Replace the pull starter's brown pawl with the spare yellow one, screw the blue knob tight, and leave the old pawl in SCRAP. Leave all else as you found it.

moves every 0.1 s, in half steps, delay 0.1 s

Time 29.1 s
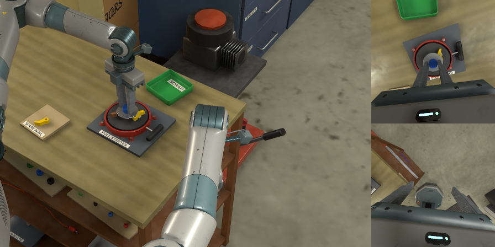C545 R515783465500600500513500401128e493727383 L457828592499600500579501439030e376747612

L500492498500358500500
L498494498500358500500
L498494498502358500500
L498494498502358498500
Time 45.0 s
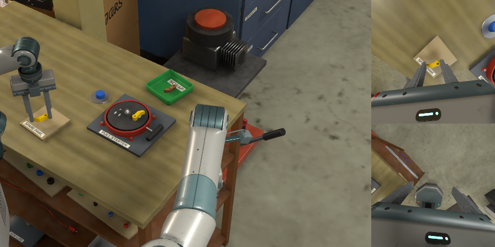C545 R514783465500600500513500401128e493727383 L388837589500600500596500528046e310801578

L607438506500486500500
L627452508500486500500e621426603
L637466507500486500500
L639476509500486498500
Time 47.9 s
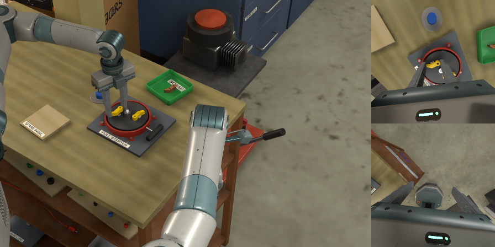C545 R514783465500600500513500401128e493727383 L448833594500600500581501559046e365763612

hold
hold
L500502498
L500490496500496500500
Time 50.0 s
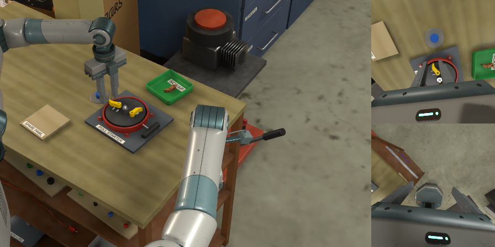C545 R514783465500600500513500401128e493727383 L440832609500600499574501567036e356772609

L460496566504490502500
L477498534
hold
hold
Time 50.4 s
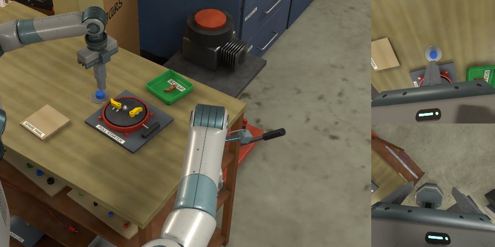C545 R515783465500600500513500401128e493727383 L434831620500600500570500571000e351777608

hold
L498486498500512500524
L501472494500524500500
L510462483500538500500
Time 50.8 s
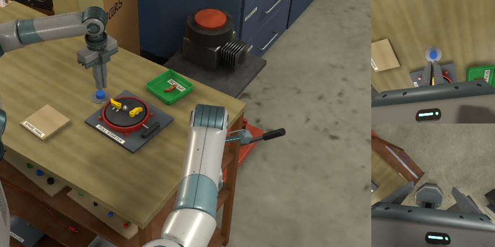C545 R515783465500600500513500401128e493727383 L434831620499600500571500570006e351777608

L519462468500544500500
L531470449500548500500
L540482436500550498500
L544490433500550498500
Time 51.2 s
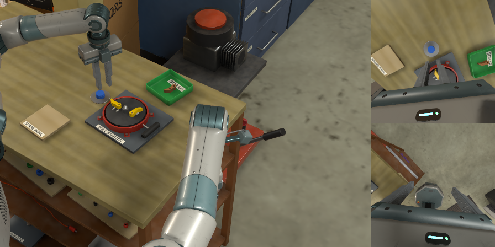C545 R515783465500600500513500401128e493727383 L438825614500600500588500548024e354774609

L536498440500550498500
L528500455500550500500
L517504468500554500500
L508502483498574500500
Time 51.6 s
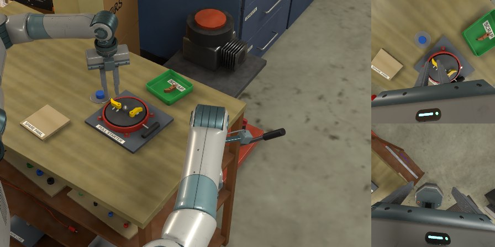C545 R515783465500600500513500401128e493727383 L444825606500600501597500524024e359769610

L503500490498598500500
L500498496498616500500e502492502
L498496498500624498500
L498498498500626498500
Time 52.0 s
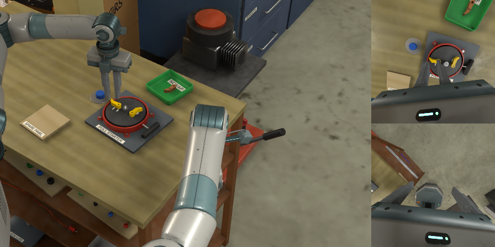C545 R515783465500600500513500401128e493727383 L445826604500600500593500464024e361768611

L498498498500626500500
L498498498500626500500
L498496498500628500500e504490502
L498498498500628500500
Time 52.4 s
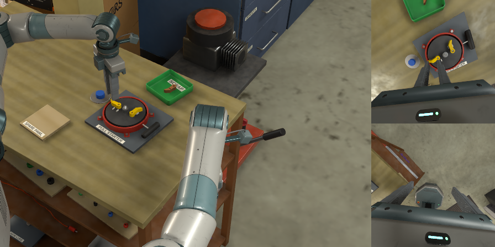C545 R515783465500600500513500401128e493727383 L445826604500600499544499410024e360768611

L498496498502628500500
L498496498502626500500
L498496498500620500500
L498498498500594500500
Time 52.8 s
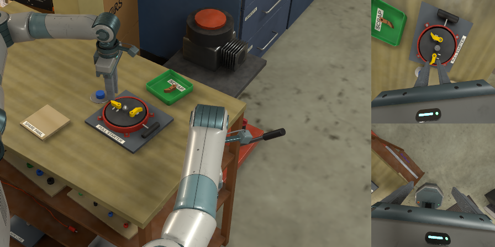C545 R515783465500600500513500401128e493727383 L445826604500600500471500404024e361767611

L498498498500564500500
L498502496500538500500
L498504496500524500500
hold
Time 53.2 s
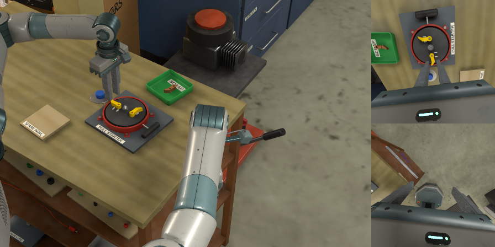C545 R515783465500600500513500401128e493727383 L445826604499600500437499422024e361767611

hold
hold
L498498498
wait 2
L500510498
L498520498
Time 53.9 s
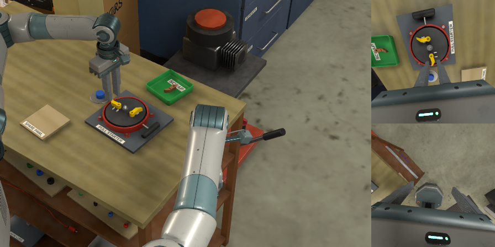C545 R515783465500600500513500401128e493727383 L445827604499600500435499424024e361767611

L498528498
L498528498
L498524498
L498518498e504490502
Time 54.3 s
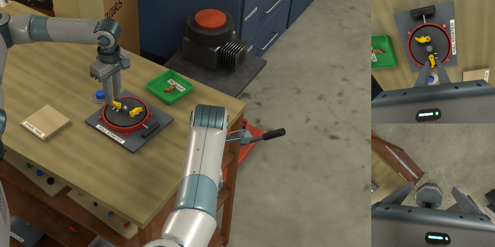C545 R515783465500600500513500401128e493727383 L445832604499600499435499424024e360768611

L500510498
hold
L500498498500502498500
L498498498500502498476
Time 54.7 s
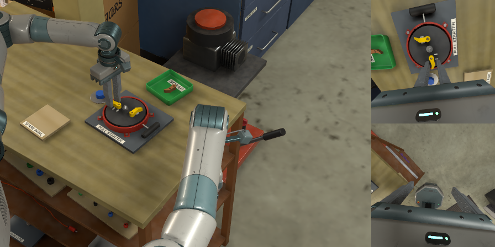C545 R515783465500600500513500401128e493727383 L445834604499600500435499424024e360767611

hold
hold
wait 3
L498492498
L498488498
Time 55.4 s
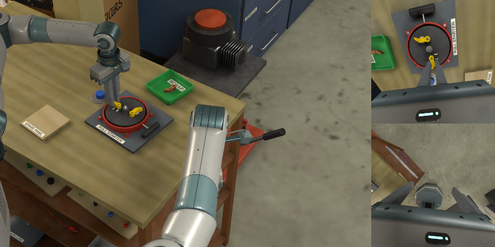C545 R515783465500600500513500401128e493727383 L445834604500600499434500425013e360767611

L498486498500496500500
R498498496 L498488496500492500500
L495492494500478500500
L495496492500464500500
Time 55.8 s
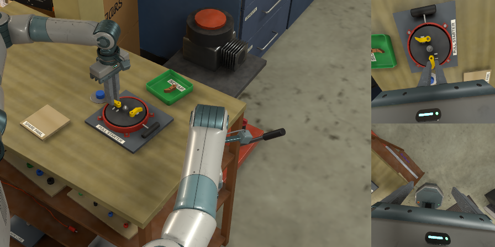C545 R515783465500600500513500401128e493727383 L445832604500600499436499423013e360767611

L495498490500454500500
L495498490500452500500
L495496488500450500500
L495496488500450500500
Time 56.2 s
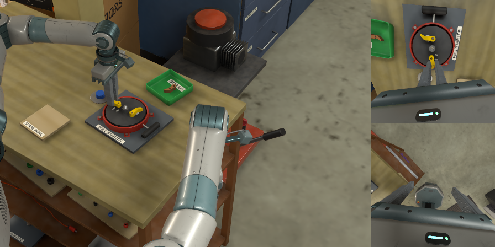C545 R515783465500600500513500401128e493727383 L444832603500600499458499409013e359768611

L497496488500450500500
L497498490500450500500
L499498490500450500500
L499498490500450500500
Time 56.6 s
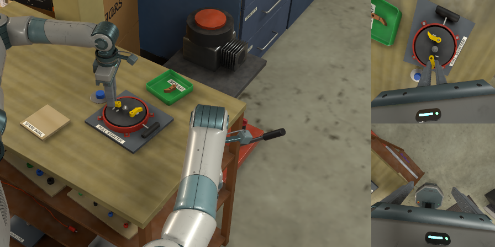C545 R515783465500600500513500401128e493727383 L444832601500600499483499401013e359769610

L499498490500452502500
L499498490500452500500
L501498490500450500500
L501498490500450500500
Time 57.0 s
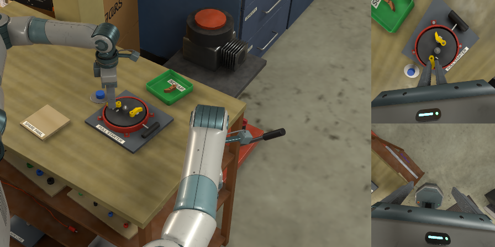C545 R515783465500600500513500401128e493727383 L444832600500600499516499401013e360768611

L503496490500450500500e510484503
L503496490500450500500e510482503
L503496492500450500500
L503498492500452500500
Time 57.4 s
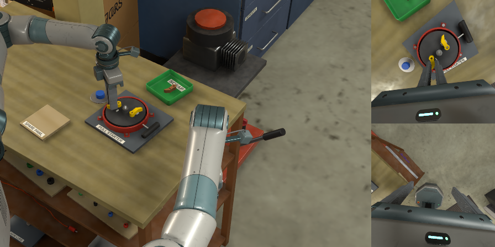C545 R515783465500600500513500401128e493727383 L445832598500600499541499409013e361767611

L503498494500458500500
L501498494502466500500
L502498496502478500500
L500498496500486500500
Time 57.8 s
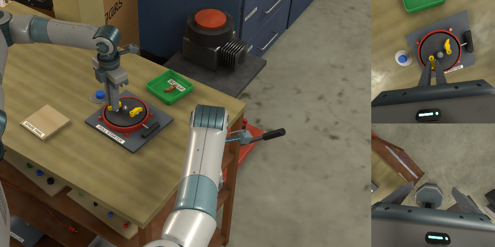C545 R515783465500600500513500401128e493727383 L446832597500600500564500423013e361766611

hold
hold
hold
L498498498502496500500
L500500498502494500500
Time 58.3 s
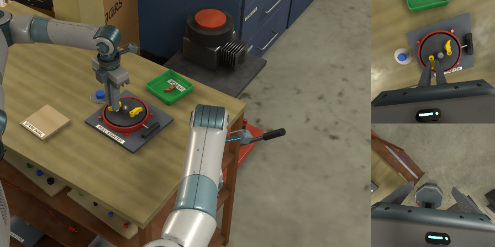C545 R515783465500600500513500401128e493727383 L446832597500600499567499426013e362766611

L500502498
L498504498
L498506498
L498506498
